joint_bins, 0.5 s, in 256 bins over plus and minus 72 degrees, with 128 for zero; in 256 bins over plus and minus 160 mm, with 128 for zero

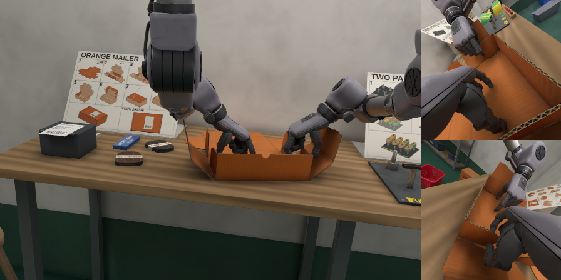R joints -4 7 78 -134 75 83, 345 -125 36, 0 0 -100, 9 100 0, 8, tips 15 28 108, 22 59 108, 5 45 64, -12 42 59, -28 39 53. L joints -3 -2 73 -142 68 86, 353 55 16, 0 0 -100, -17 99 0, 50, tips 18 -1 124, 24 -89 125, 5 -44 70, -11 -41 62, -27 -38 56. Torso joints 648. Base. Camera -601 171 371, 96 -4 -29, -3 -100 6

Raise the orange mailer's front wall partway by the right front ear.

128 128 128 128 128 128 66 128 124 129 129 135 129 128 129 135 128 127 132 128 127 131 128 128 128 128 128 128 93 128 126 128 128 129 128 128 128 127 128 128 129 128 128 129 128 128 128 128
